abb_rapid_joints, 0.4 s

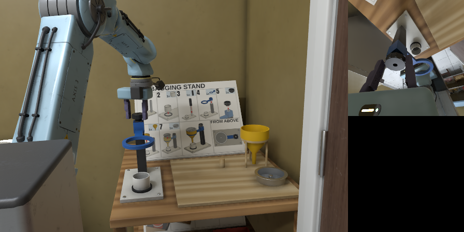R joints 21 22 1 90 -23 82 164, 529 -171 1057, -1 1 -100, -46 -89 -1, 48. Torso joints 458. Base. Camera -346 -194 1258, 97 -8 -23, -9 -99 -5
MoveAbsJ [20.6,21.8,0.6,89.6,-23.4,82.3,163.6], vmax, fine, tool0;
g_MoveTo 48.1;
Set_torso [457.9];
Set_base [0.0,0.0,0.0];

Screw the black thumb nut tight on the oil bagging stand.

MoveAbsJ [23.2,23.1,4.1,87.6,-25.8,83.6,143.2], vmax, fine, tool0;
Set_base [0.0,0.1,0.0];
